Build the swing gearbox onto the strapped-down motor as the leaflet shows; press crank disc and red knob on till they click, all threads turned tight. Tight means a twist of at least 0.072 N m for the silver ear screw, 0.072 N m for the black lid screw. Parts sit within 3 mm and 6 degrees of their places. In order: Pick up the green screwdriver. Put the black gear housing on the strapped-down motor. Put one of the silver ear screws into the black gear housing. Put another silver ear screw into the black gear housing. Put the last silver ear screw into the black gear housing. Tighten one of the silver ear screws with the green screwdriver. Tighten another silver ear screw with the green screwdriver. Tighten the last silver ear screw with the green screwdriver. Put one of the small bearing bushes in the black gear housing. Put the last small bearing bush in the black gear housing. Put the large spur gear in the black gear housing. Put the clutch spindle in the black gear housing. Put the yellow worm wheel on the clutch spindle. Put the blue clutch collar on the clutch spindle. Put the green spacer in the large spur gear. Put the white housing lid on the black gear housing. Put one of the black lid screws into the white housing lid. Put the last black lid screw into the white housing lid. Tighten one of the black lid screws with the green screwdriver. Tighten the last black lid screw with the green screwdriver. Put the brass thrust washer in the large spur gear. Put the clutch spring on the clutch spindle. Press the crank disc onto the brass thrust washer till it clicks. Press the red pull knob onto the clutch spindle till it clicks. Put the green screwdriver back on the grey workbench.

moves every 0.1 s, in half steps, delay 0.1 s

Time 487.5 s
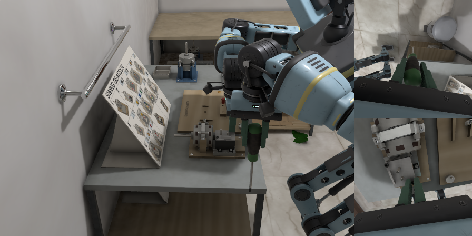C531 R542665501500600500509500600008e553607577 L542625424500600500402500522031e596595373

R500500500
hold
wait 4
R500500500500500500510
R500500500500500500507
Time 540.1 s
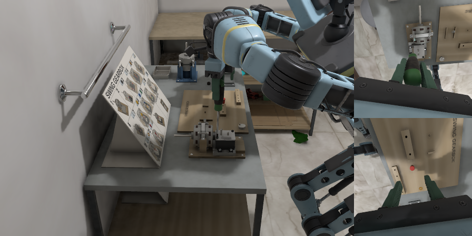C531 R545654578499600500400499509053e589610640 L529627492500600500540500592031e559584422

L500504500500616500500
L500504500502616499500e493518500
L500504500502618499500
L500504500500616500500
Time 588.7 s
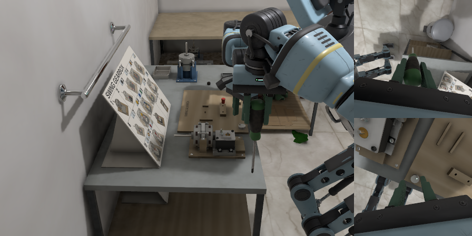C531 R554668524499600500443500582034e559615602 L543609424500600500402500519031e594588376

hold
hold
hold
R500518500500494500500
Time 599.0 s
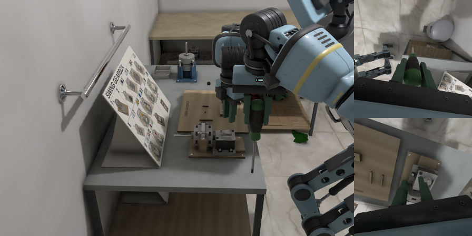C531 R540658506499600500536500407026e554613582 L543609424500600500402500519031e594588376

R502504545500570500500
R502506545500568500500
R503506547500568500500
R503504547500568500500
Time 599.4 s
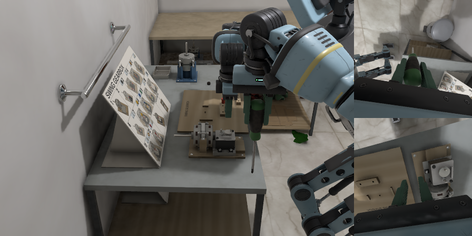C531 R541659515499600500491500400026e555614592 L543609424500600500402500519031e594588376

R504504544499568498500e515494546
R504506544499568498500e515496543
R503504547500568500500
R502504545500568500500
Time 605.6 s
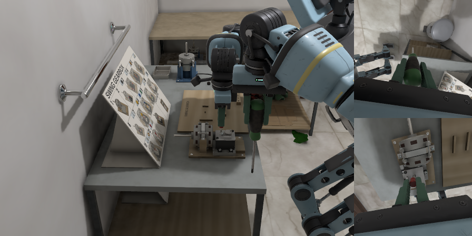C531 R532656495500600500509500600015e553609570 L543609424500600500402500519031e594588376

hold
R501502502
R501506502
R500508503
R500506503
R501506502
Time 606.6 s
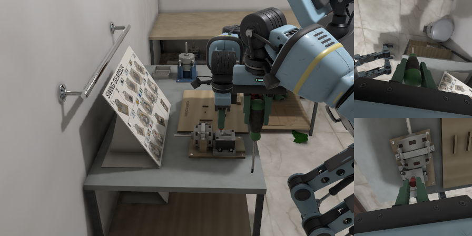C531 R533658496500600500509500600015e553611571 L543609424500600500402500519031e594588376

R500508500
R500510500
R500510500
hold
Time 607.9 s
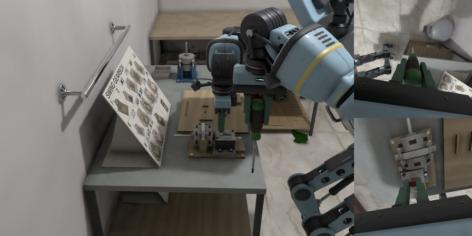C531 R533660496499600500509501600015e553612571 L543609424500600500402500519031e594588376

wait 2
R498514501
R498508501
R500504500
R500500500
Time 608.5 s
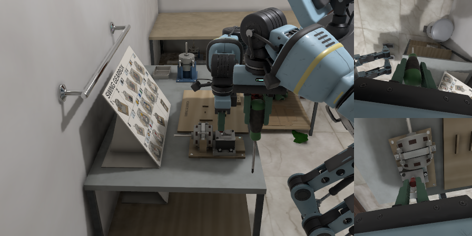C531 R533660496500600500509500600015e553612571 L543609424500600500402500519031e594588376

R500496500
R500494500
hold
hold
R500496500
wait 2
R500500500
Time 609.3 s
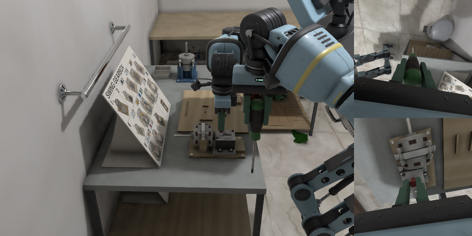C531 R533660496500600500509500600015e553612571 L543609424500600500402500519031e594588376

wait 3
R500500500500500500510
R500500500500500500507
hold
hold
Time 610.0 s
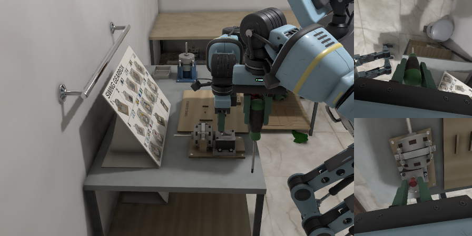C531 R533660496500600500509500600024e553612571 L543609424500600500402500519031e594588376

R502490503500500500530
R504466509500496500500
R507448527500484500500
R513448554500460500500
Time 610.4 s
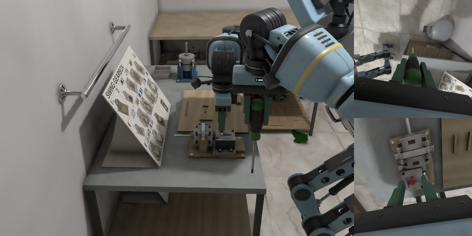C531 R533657497500600500508500600045e553610571 L543609424500600500402500519031e594588376

R519456579502440499500
R523460592502432499500e514478586
R525460595502430499500e522462594
R527460594500430500500e527468591
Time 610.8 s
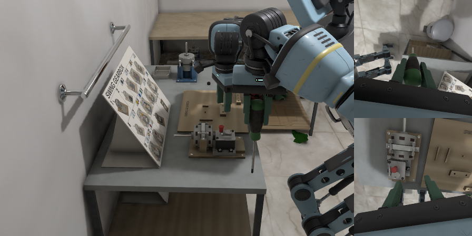C531 R537647512500600500469500595052e555605586 L543609424500600500402500519031e594588376

R525460595502430499500e536466590
R525460595502430499500e541468586
R525462595502430499500e545480586
R525460595502432499500e551476579
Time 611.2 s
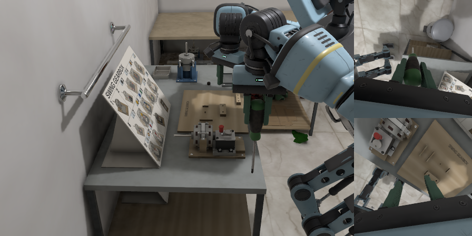C531 R542638532499600500426499567052e562598606 L543609424500600500402500519031e594588376

R524462593502432499500e557476578
R523460589502430499500e560476572
R521476578500440497500e551494559
R514498551500462497500
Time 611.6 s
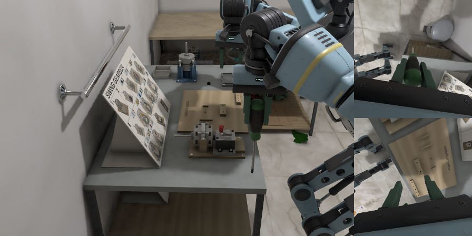C531 R547629552499600500402499521052e575593623 L543609424500600500402500519031e594588376

R507514527500482500500
R501512509
hold
R500500500502500499500
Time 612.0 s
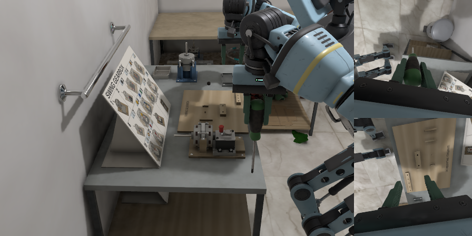C531 R549630560499600500400499503052e579595629 L543609424500600500402500519031e594588376

hold
hold
B501500503
B504499514
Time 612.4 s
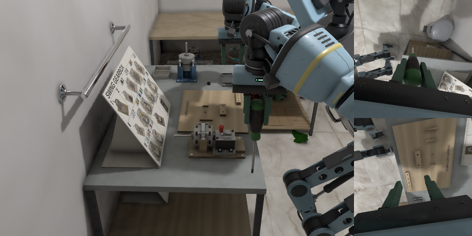C531 R549630560500600500400500503052e579595628 L543609424500600500402500519031e594588376

R499500498 B509497531
B513496548
B516495558
B518495563
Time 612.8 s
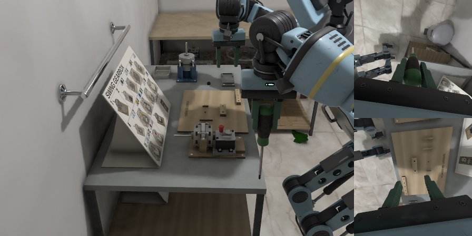C531 R542630552500600500400500494052e566595622 L547609416500600500401500510031e602588373

B518495562
B515496555
B511496541
B506498523
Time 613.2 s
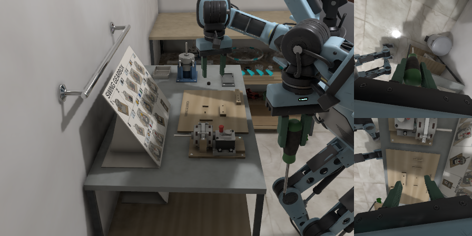C531 R528630532500600500403500476052e539595606 L557609400500600500400500492031e620588367

hold
hold
hold
hold
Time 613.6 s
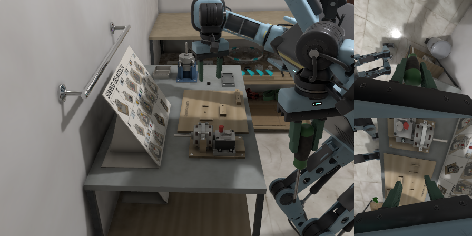C531 R526630528500600500404500473052e534595602 L561609396500600500401500488031e624588366

hold
L492504528509498501500
L485510559518496505500
L478516584525496507500
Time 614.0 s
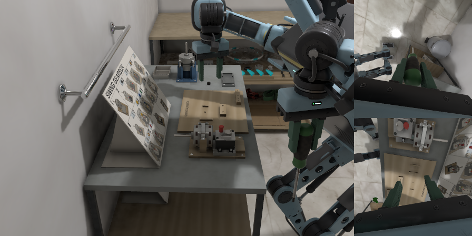C531 R526630528500600500404500473052e534595602 L560610399500600503401500487031e623588367

R501498497 L475518600532494509500
R507490481 L473520607537492509500
R513478460499500503500 L473520609539492511500
R519466440 L473520609541494510500
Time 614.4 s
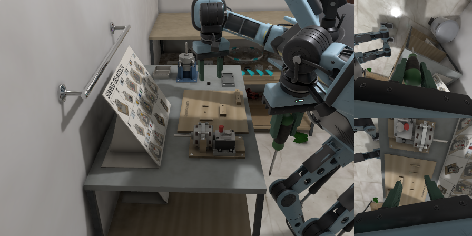C531 R527629526500600500404500473052e533595601 L555613419494597524401498483031e619590367

R525458425497500503500 L472522611543494511500
R527456420 L472522610547494510500
R527456420497500503500e496456426 L473522607552494511500
R527454418 L473524607559494513500
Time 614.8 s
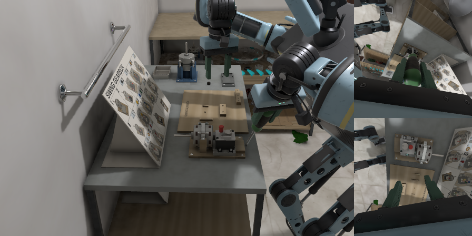C531 R531621512498600499404498473052e530588586 L549618443485584552403497478031e614595367

R527456418497498503500 L475524602561496514500
R527458418497498503500 L477524587564496516500
R524464423497500503500 L481524573564496516500
R519494440 L487522552559498515500
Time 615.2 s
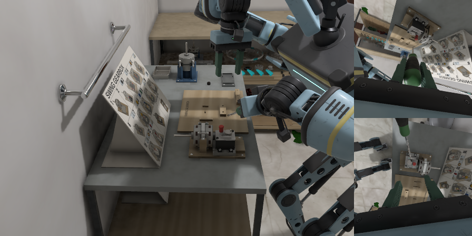C531 R537611494496600497404495472052e530579569 L544623464477552582403499474031e611608366

R510526459499500503500 L492518534553500515500
R504544472 L493516525546498513500
R500544485498500501500e494514494 L495514518539498511500
R501536496 L499510509530500507500e508586518
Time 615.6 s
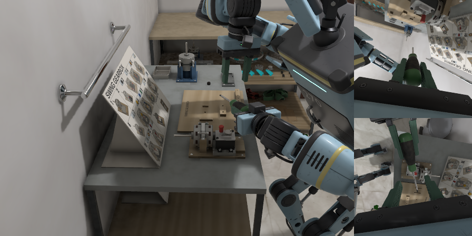C531 R540613484494600496404493472052e531579559 L542627472473518595404500473031e612628366

R498518501 L499506503514500504500e507550510
hold
hold
hold
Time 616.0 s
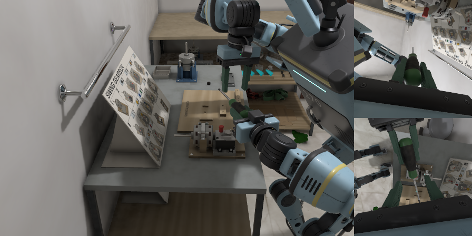C531 R540619483494600496404493472052e530581560 L541629474472500596404500472031e613640369

R499518496
R498536492
R499546490
R498542492
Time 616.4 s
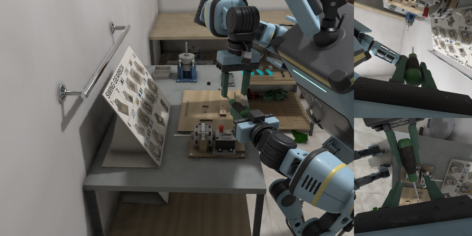C531 R539623482494600496404493472052e529583559 L541629474473500596404500473031e613640369

R499538496
R497530499
R497516499
R500506500
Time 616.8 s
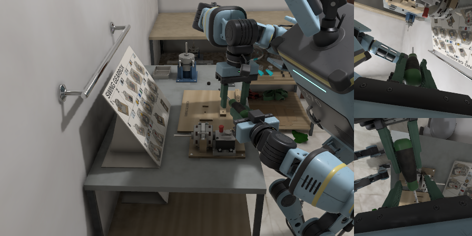C531 R539632481494600496404493472052e527587558 L541629474473500596404500473031e613640369

hold
R500500500500498500460
R500498500500498500460
R500498500500500500460
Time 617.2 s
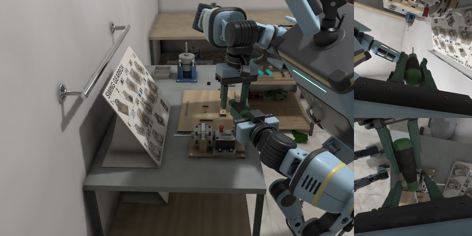C531 R539632481494600496404493472052e527587559 L541629474473500596404500473031e613640369

R500500500500500500462
hold
hold
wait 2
L503498501502500499521
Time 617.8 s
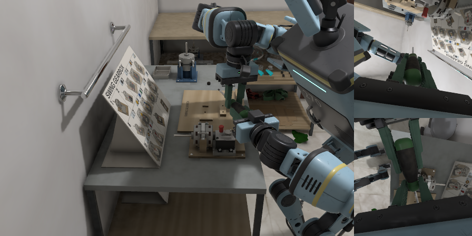C531 R539632481494600496404493471025e527587559 L541629474472500596404500472031e613639369

hold
hold
hold
L504500486
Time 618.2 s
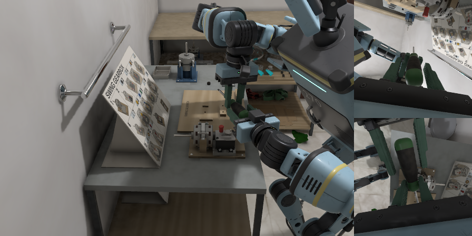C531 R539632481494600496404493471025e527587559 L542629474472500596404500472052e613640369

L513500460e536516495
L520500431e560526492
L526500410e575524491
R498498513 L528500403491502499500e574502487
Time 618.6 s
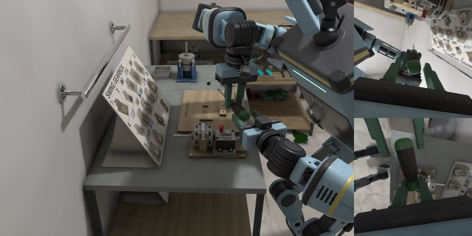C531 R539632481494600496404493471025e527587559 L545629463472500596404500472052e620642367

R491498538 L526502408475502493500e559462480
R481498565500502500500 L522502416457502488500
R472498584498504501500 L520500424443502484500
R463498596497506499500e506512601 L520500423435500481500
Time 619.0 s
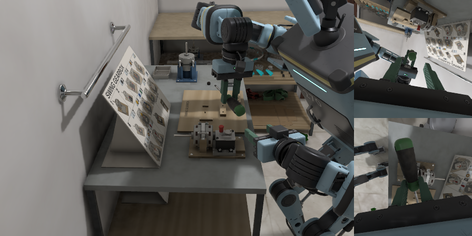C531 R537632488494600496404493472025e527588566 L549629446473518595404500473052e633636363

R457500597499506498500e512514599 L519502421433500479500
R456500593500508500500e517516595 L520500418433500479500
R455498592498508501500e524518595 L519496414433500481500
R454500592497508499500 L519496414433500481500e463460501
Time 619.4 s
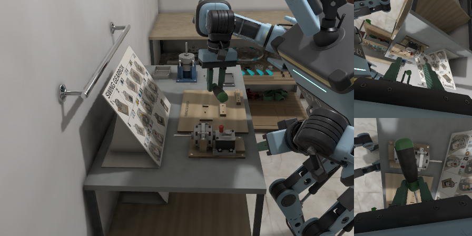C531 R528632509494600494403493477025e529591588 L554629429479563575404500473052e632624361

R452500593497508499500 L521494414433500479500
R453500592497508499500 L523492413431500480500
R455498592498508501500 L523490413433502479500e464454507
R454500592498508501500 L520488424440502481500e478448505
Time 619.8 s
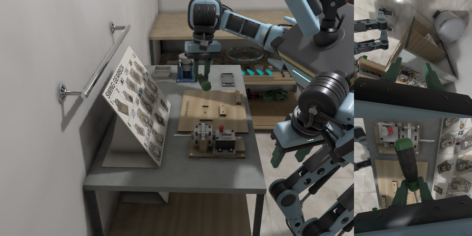C531 R517632532494600492402493483025e536597607 L559628408491595530404500472052e624617362

R454502592498508501500 L515490441453500485500
R454506594499508498500 L509494462470500491500
R453506592500510500500 L503498484486502496500e505472503
R455510590500510500500e538512542
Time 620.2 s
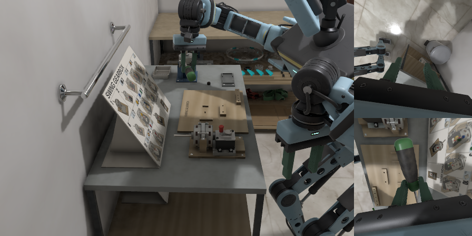C531 R507633552495599491401494490025e545602620 L562626397500600501404500472052e621608363

R453512592500508500500
R455514590500508500500
R455520590500508500500
R455520590501508502500
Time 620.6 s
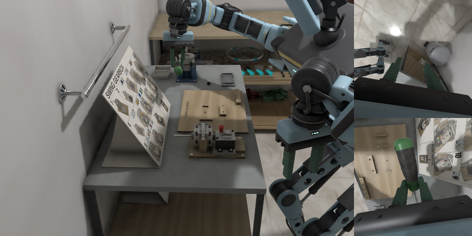C531 R497636572494599491400494496025e552605628 L562626397500600500404500472052e622606363

R455520592501508502500 L500498500
R453520592501508502500
R453522590500508500500
R453522590500508500500
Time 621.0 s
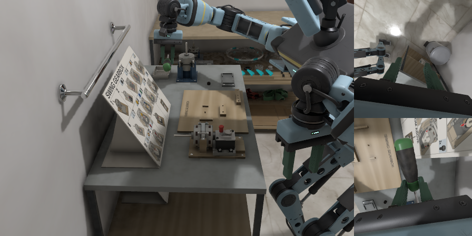C531 R487640592493599491400493502025e556608632 L562626397500600500404500472052e622606363

R455522590501508502500e499498498
R453526584503508501500
R452538574501508502500
R452554555
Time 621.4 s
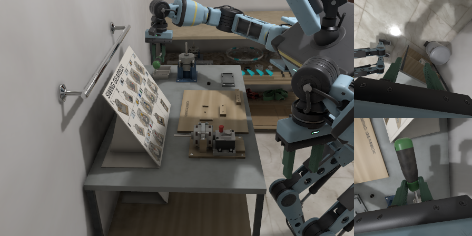C531 R477646611493599491401493508025e556609632 L562626397500600500404500472052e622605363

R455564537
R457570522
R459574515
R459576511
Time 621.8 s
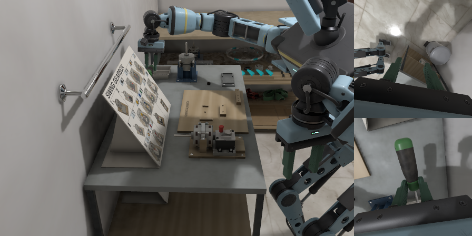C531 R468660619493599491401493509025e550612627 L562626397500600500404500472052e622605363

R461578508
R470572505
R484560501
R494538500
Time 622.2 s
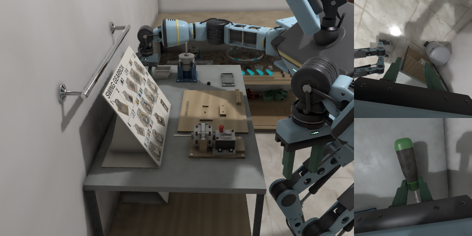C531 R461676622493599492401493509025e543618620 L562626397500600500404500472052e622605363

R497518499
hold
hold
hold
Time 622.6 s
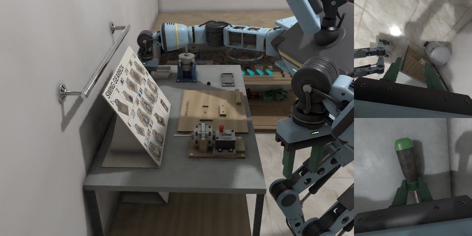C531 R461680622492599492401493509025e542620619 L562626397500600500404500472052e622605363

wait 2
R500502500
R500508500
R500510500
R500510500
R500500500
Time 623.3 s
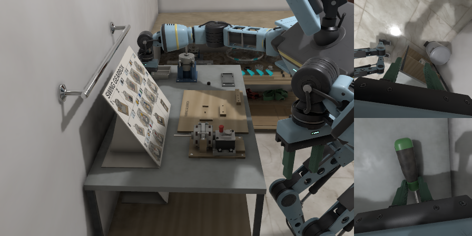C531 R461681622492599492401493509025e542620619 L562626397500600500404500472052e622605363

hold
hold
hold
hold
hold
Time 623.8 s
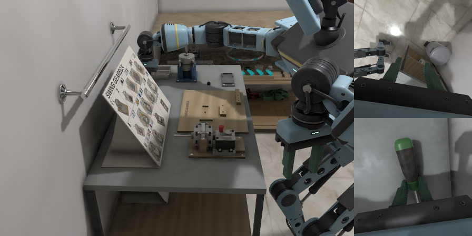C531 R461681622492599492401493509025e542620618 L562626397500600500404500472052e622605363

R500500500500500500511
hold
hold
hold
R501488502
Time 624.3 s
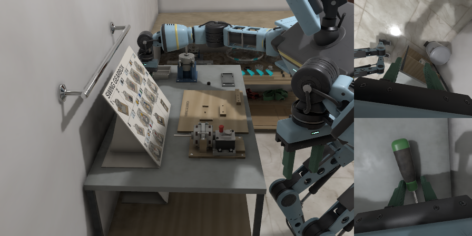C531 R461681622492599492401493509036e542620619 L562626397500600500404500472052e622605363

R503462503
R509434503
R518416498
R529410493
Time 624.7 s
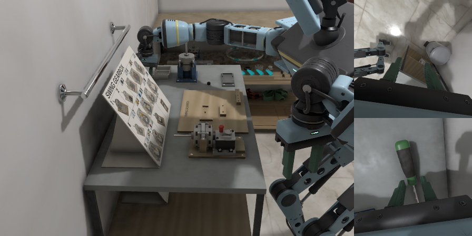C531 R461675622492599492401493509036e543617620 L562626397500600500404500472052e622605363

R543408482501502497500
R554412472501502497516
R556418459
R555432443
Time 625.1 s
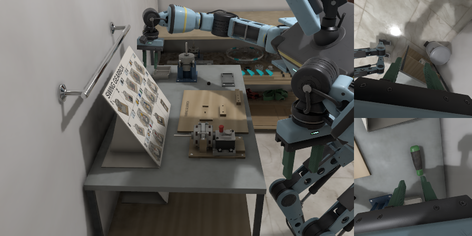C531 R470654618492599493401493510041e551611628 L562626397500600500404500472052e622605363

R553452422501500497500
R551470410503500495500
R547478403503500495500e497488497 Le501500502
R548480399503498495500
